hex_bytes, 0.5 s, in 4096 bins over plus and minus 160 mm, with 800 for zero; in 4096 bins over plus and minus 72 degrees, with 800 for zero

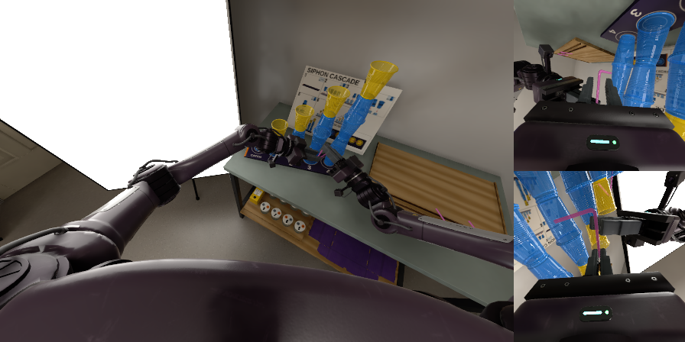R 246 456 409, -53 -13 83, -80 -22 -55, 3. L 221 502 412, 91 41 5, -9 8 99, 22. Base. Camera 1419, 0 83 56, 100 0 0

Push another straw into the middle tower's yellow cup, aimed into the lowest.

804802803800800800FFF8057F6823800800800FF2800800800
